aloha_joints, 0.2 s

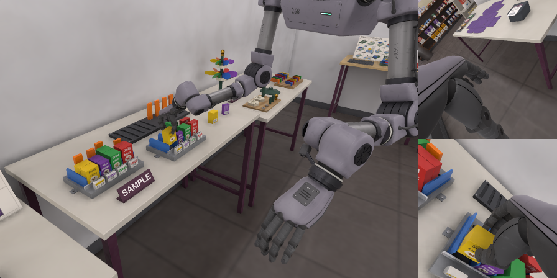R joints 2 -2 77 -40 -70 73, 436 -350 125, -7 -4 -100, 44 -90 0, 29, tips 16 24 124, 22 68 126, 5 68 125, -12 43 56, -28 40 51. L joints 0 21 100 19 -62 4, 487 386 220, 0 0 -100, -100 0 0, 96, tips 15 12 123, 26 -105 124, 5 -106 125, -16 -106 122, -40 -102 103. Torso joints 740. Base. Camera 844 643 660, -47 -75 -47, -86 51 4
[-0.002, 0.369, 1.743, 0.331, -1.084, 0.070, 1.00, 0.015, 0.012, 0.123, 0.026, -0.105, 0.124, 0.005, -0.106, 0.125, -0.016, -0.106, 0.122, -0.040, -0.102, 0.103, 0.043, -0.037, 1.341, -0.694, -1.215, 1.282, 0.30, 0.016, 0.024, 0.124, 0.022, 0.068, 0.126, 0.005, 0.068, 0.125, -0.012, 0.043, 0.056, -0.028, 0.040, 0.051, 0.740, 0.000, 0.000, 0.000]

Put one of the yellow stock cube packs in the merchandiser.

[-0.002, 0.369, 1.743, 0.331, -1.084, 0.070, 1.00, 0.015, 0.012, 0.123, 0.026, -0.105, 0.124, 0.005, -0.106, 0.125, -0.016, -0.106, 0.122, -0.040, -0.102, 0.103, 0.003, -0.019, 1.337, -0.667, -1.128, 1.340, 0.15, 0.017, 0.035, 0.122, 0.022, 0.062, 0.124, 0.005, 0.063, 0.124, -0.012, 0.043, 0.056, -0.027, 0.040, 0.051, 0.740, 0.000, 0.000, 0.000]
